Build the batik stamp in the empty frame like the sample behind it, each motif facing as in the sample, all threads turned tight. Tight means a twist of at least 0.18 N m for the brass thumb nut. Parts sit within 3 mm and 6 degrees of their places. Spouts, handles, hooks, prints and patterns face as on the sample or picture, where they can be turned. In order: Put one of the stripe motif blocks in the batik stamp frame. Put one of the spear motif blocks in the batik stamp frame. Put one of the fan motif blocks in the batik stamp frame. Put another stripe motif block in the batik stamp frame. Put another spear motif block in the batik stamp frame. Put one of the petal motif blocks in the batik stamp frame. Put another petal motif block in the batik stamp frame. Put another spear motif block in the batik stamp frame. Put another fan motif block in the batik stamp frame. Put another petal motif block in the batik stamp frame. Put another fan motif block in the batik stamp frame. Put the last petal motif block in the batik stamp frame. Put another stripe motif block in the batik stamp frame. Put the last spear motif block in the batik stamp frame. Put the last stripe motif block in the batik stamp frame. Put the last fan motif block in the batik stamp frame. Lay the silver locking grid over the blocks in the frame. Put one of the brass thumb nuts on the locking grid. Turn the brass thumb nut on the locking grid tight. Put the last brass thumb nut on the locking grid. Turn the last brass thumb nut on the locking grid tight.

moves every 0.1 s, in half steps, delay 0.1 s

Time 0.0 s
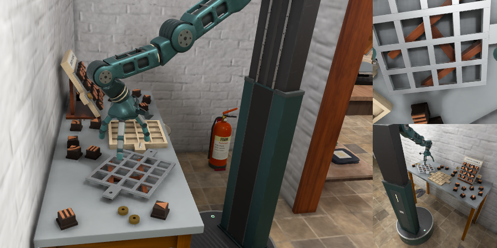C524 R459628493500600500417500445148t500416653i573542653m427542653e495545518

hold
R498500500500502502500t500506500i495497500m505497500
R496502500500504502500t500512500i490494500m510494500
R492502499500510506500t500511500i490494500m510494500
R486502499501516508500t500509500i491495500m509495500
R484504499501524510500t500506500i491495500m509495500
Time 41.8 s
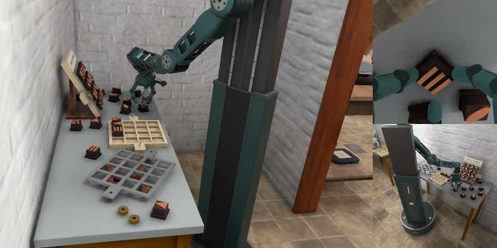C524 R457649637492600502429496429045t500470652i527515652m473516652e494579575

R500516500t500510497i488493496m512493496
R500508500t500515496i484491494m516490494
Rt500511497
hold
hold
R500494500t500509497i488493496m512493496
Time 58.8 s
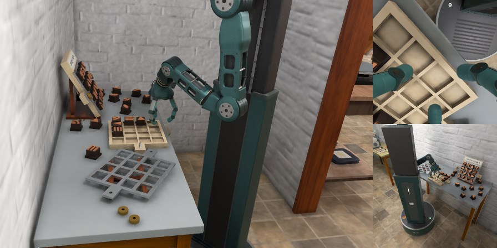C524 R483638571500600500553500415061t500462653i534519652m466520653e546602524

B495500500
B486500500
B475500500
B465500500
B455500500
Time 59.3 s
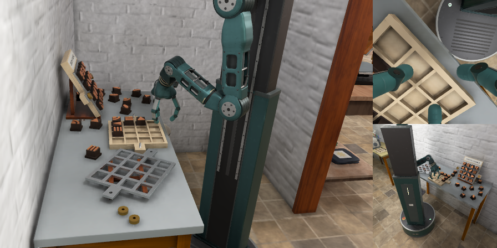C524 R486638576500600500553500415061t500462653i534519652m466520653e549602529

B447500500
B440500500
B435500500
B431500500
B429500500
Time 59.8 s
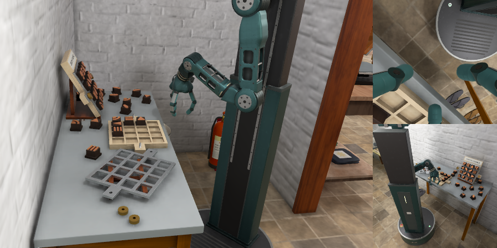C524 R504638600500600500553500415061t500462653i534519652m466520653e565602551

B428500500
B428500500
R500500500 B430500500
B434500500
B440500500
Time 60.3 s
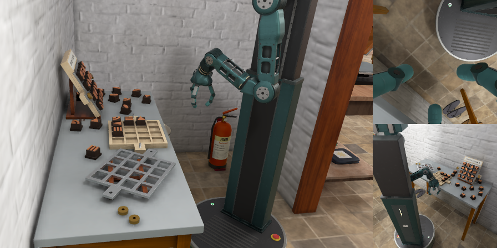C524 R526638630500600500553500415061t500462653i534519652m466520653e587602580

B447500500
B455500500
B464500500
B474500500
B484500499
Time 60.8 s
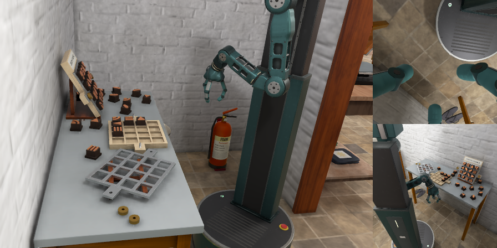C524 R541638649500600500553500415061t500462653i534519652m466520653e603602601

hold
B502500494
B507500487
B510500477
B512500469
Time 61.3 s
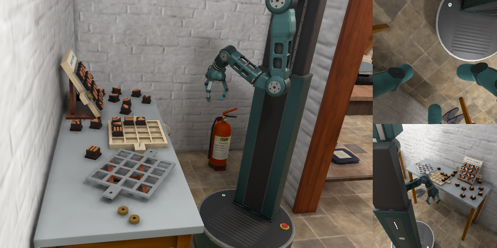C524 R542638651500600500551500414061t500462653i534519652m466520653e604602603

B516500460
B519499452
B522499445
R498500499 B525499439
B528498434
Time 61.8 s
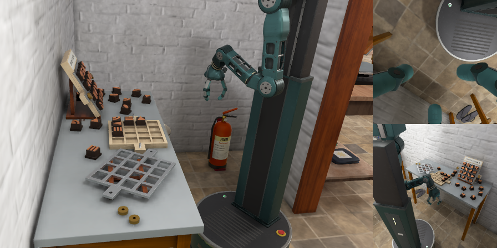C524 R540638654500600500536500407061t500462653i534519652m466520653e595602597

B530498427
B532498423
B533498420
B535497415
B535497413
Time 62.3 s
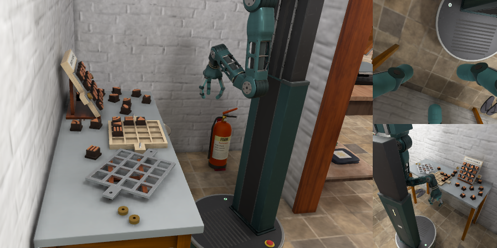C524 R539638659500600500510500401061t500462653i534519652m466520653e577602590

B536497412
B536497413
B536497413
B535497415
B535497417
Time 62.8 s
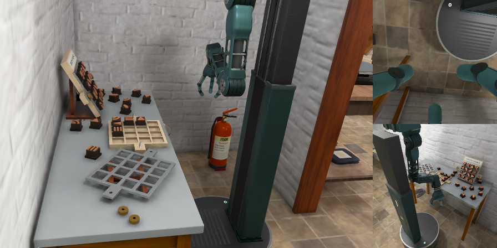C524 R539638665500600500479500402061t500462653i534519652m466520653e554602588

B533497421
B531497425
B529498430
B528498436
B525498441
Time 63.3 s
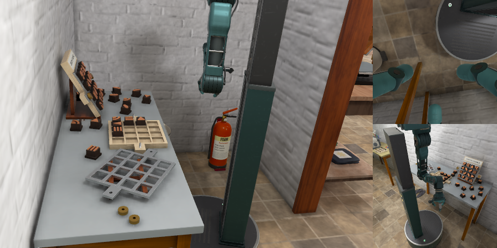C524 R540638670500600500453500412061t500462653i534519652m466520653e533602592

B522498447
B518499456
B515499464
B512499470
B509499478
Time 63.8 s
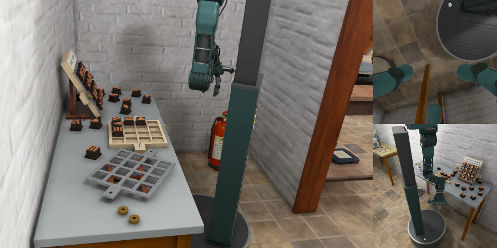C524 R542638673500600500439500421061t500462653i534519652m466520653e521602597

B505499487
R499500499
hold
hold
hold
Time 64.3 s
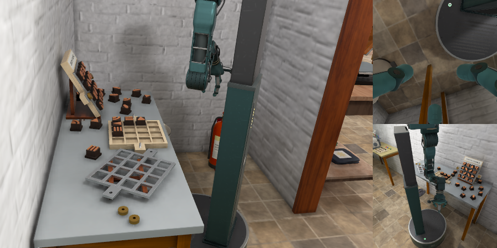C524 R542638674500600500437500423061t500462653i534519652m466520653e518602599

hold
hold
B500500500 E505499
E524497
E555494
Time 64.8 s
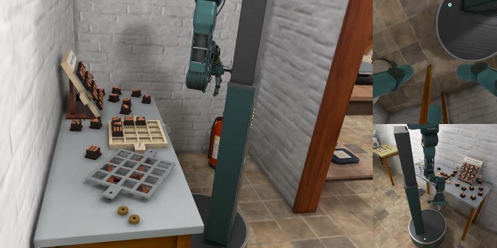C524 R542638674500600500437500423061t500462653i534519652m466520653e518602599

E590490
E620487
E637485
E639484
E625486
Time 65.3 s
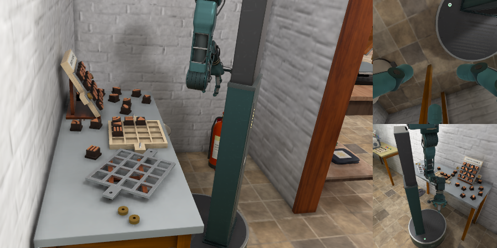C524 R542638674500600500437500423061t500462653i534519652m466520653e518602599

E597489
E560493
hold
hold
hold
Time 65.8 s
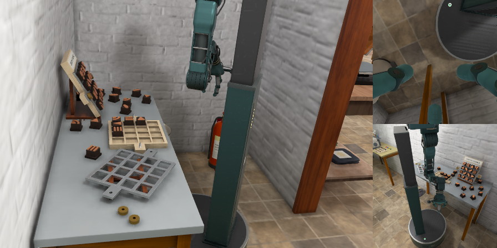C524 R542638674500600500437500423061t500462653i534519652m466520653e518602599

hold
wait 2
R492500497500498500500
R481500494500494500500
R461498489498490500500
R442498483498484500500
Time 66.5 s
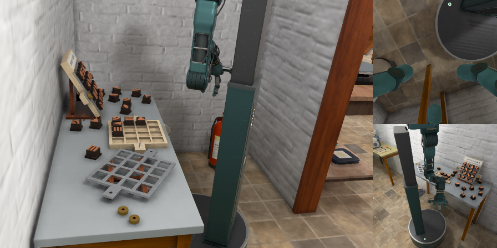C524 R540638673500600500438500422061t500462653i534519652m466520653e518602598

R422498476498478500500
R407496471498474500500
R397496467498472500500
R391496467498470500500
R391498465498468502500
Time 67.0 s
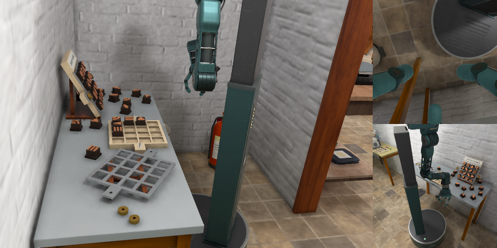C524 R520637667501600499454499411061t500462653i534519652m466520653e526600591

R392498463498468502500
R392498459500468502500
R393500455500466504500
R395500451500466504500
R396500447502464504500
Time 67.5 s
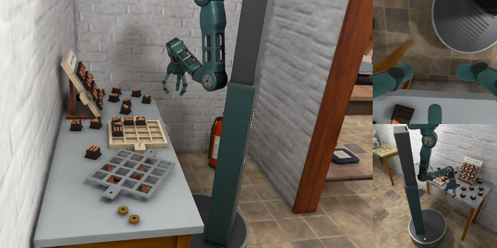C524 R493637657502600499481499402061t500462653i534519652m466520653e536601599

R398502443502464504500
R400504442502464504500
R400502442503464504500
R401502440504464502500
R403504438506464503500
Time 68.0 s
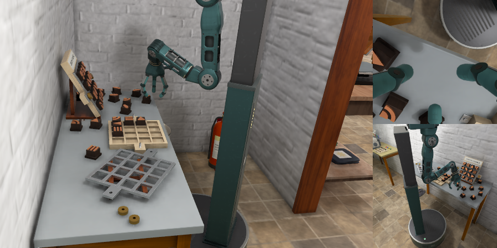C524 R467637643499600502513502401061t500462653i534519652m466520653e530602610

R406504440506464503500
R416508445504468502500
R427512453504472502500
R446520465502478502500
R463526475502486502500
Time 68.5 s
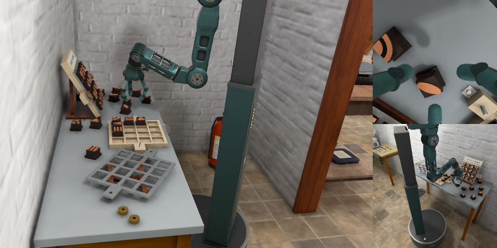C524 R445639628497600507541508409061t500462653i534519652m466520653e516603612

R481524488500492502500
R493518495
R498510500
R500504500500500500500
hold
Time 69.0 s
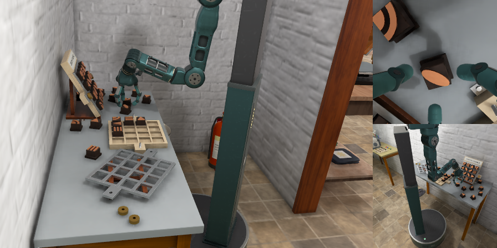C524 R439644625496600507548508412061t500462653i534519652m466520653e514603611

hold
R500510504500492500500t500506500i495497500m505497500
R497522508500484500500t500512500i490494500m510494500
R499530506500486500500t500506500i495497500m505497500
R500530502t500505498i494496498m507496498
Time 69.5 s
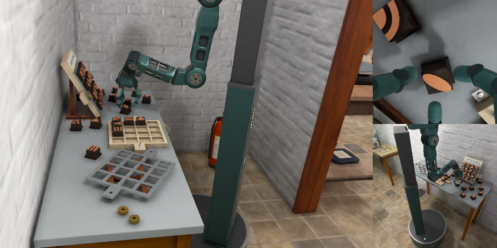C524 R439647626496600507554508416047t500469653i528516653m472516653e515603612

R500524500t500503500i498499500m502499500
R500516500t500502499i498499499m502499499
R500508500t500506499i493496498m507496498
Rt500510496i488493495m513493495
Rt500512496i486492494m514492494
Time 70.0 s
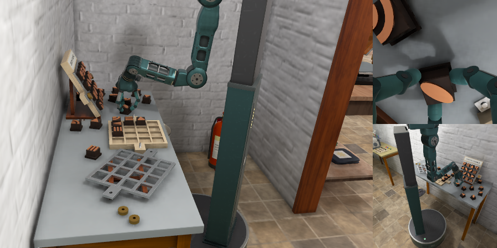C524 R439652626495600507554509417038t500472652i524514651m476514652e517603612

hold
Ri488493495m512493495
R500492500t500510497i489494496m511494496
R500482500t500509497i490494496m510494496
R500464498
R501450492500498500500i491494497m509494496
R505444472500492500500t500508497
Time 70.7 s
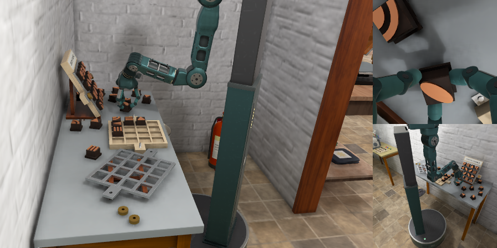C524 R439647625495600507555509417038t500473652i524514651m477514652e516603612

R510450449500488500500
R517462424500482500500
R521476406500478498500
R523488396500474498500
R523496392500474500500
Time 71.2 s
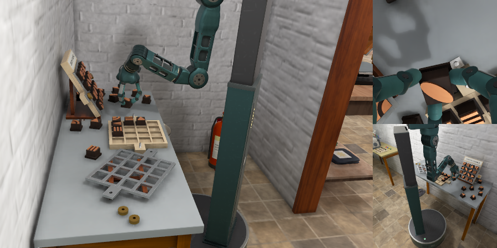C524 R443637608494600507566509425038t500473652i524514652m477514652e517603611

R523500392498474500500i491495497m508495497
R523500396498476500500
R519500406498478498500
R518502418498480500500
R514504435498484500500
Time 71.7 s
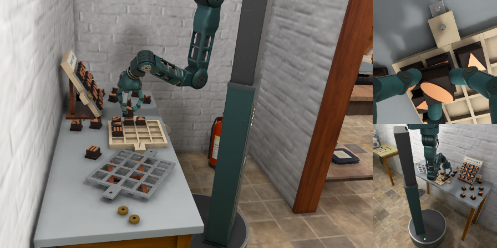C524 R449636582493600506580509441038t500473652i524514652m476514652e516603608

R512506451498488500500
R506510470
R504512484
R501508494500498500500
R500502498500498500500
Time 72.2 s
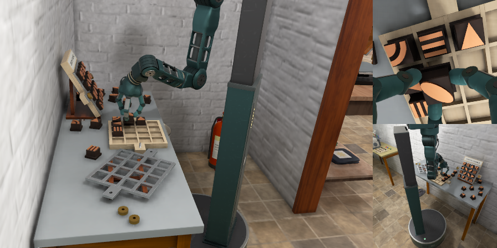C524 R451639573492600505584509447038t500473652i524514652m476514652e514602605

hold
hold
R506500501
R510502499
R508514497
R502526498
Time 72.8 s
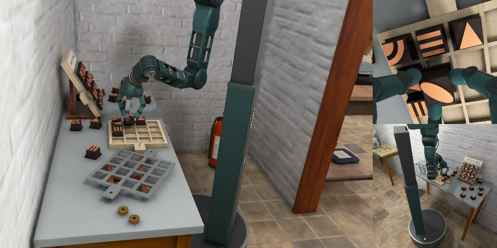C524 R452639573492600505585509448038t500473652i524514652m476514652e515602606

R500534500
R500532500
R500524500
R500518500
R500516500
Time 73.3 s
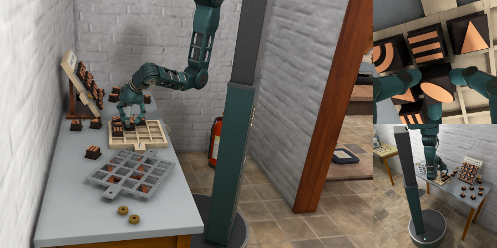C524 R452646572493600505585509448038t500473652i524514652m476514652e516603607

R500514500
R500508500
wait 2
Rt500504499i496497499m504497499
R502500500t500501500i500500501m501500500
R502498498t500499500i501501500m499500500
R502494498t500499500i501501500m499501500
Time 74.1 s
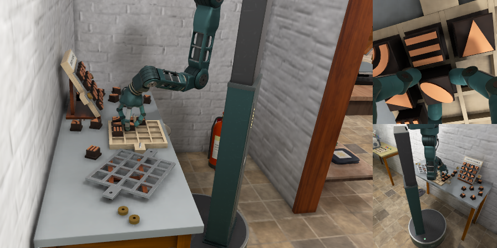C524 R452648572492600505585509448039t500472652i524514652m476514652e516603607

R502486500t500498499i502501499m498501499
R500478502t500498500i502501500m498501500
R497470510500502500500t500492500i507504500m492504500
R493466521500506498500t500492500i507504500
R486472547498514498500
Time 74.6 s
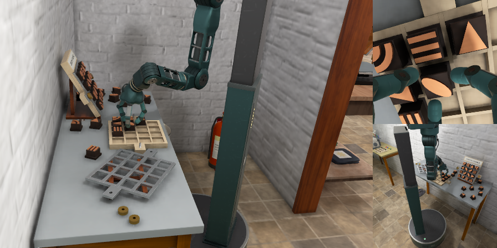C524 R452644573492600505585509447047t500468652i527516652m473516652e516603607

R477484570498524500500t500497500i503502500m497502500
R473494591500530500500
R469500605500534500500
R466500611500536500500
R466500613500536500500
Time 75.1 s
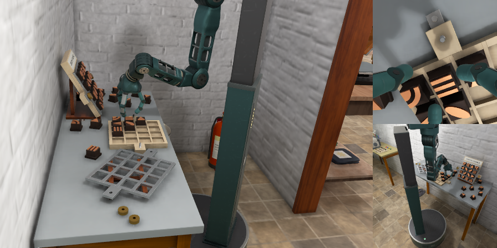C524 R447640592495600505572507431060t500461652i533519652m467519652e517603610

R466500611502536500500
R466500611502536500500
R464500611502536500500
R464500613502536500500
R464500613502536500500
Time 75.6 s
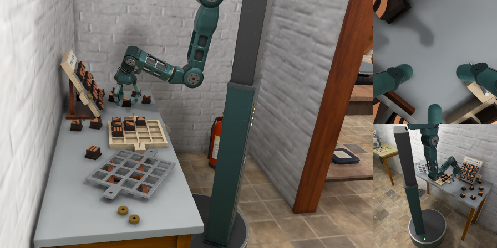C524 R438640620497600505546506412060t500461652i533519652m467519652e511602611

R464500613502536500500
R464500613502536500500
R466500613502536500500
R466498613502536500500
R466498611504536500500
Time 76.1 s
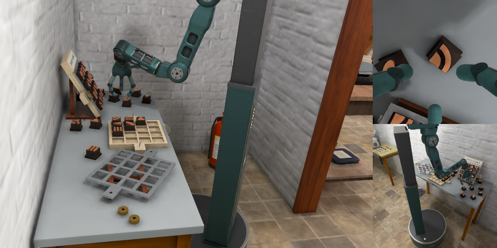C524 R430641649499600506516506401060t500461652i533519652m467519652e496599617

R464498611504536500500
R467500607502536500500
R470500599502532500500
R474502585502528500500
R480506568504522500500
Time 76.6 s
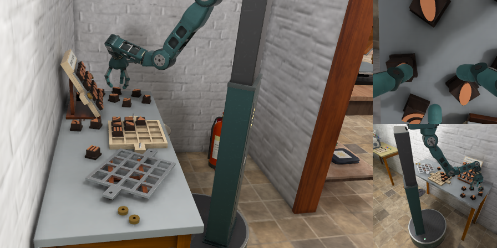C524 R421641677502600507485507401060t500461652i533519652m467519652e478590630

R484514550502516500500
R491518527502510500500
R495514511
R500508502
hold
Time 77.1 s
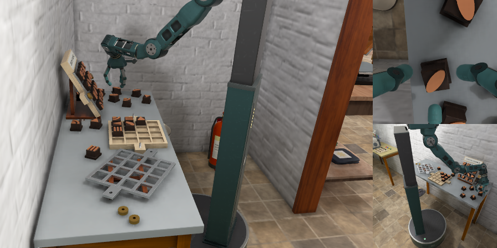C524 R418644688503600508472508404060t500461652i533519652m467519652e470582637

hold
R496512503500504500500t500505500i496498500m504498500
R491524505500508500500t500511500i491495500m509495500
R494530503t500512500i490494500m510494500
R498530500t500502500i498499500m502499500
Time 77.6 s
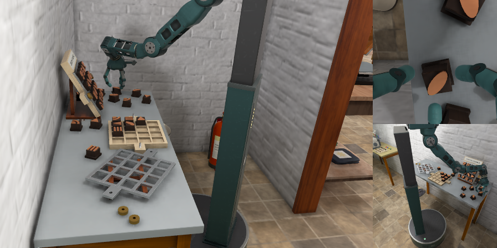C524 R417646689503600508470509405052t500466652i530517652m470518652e468580638

R500524498t500505498i493496498m507496498
R500516500t500501500i499499500m501499500
Rt500507498i493496498m507496498
Rt500511497i488493496m511493496
Rt500513496i485491494m514492495
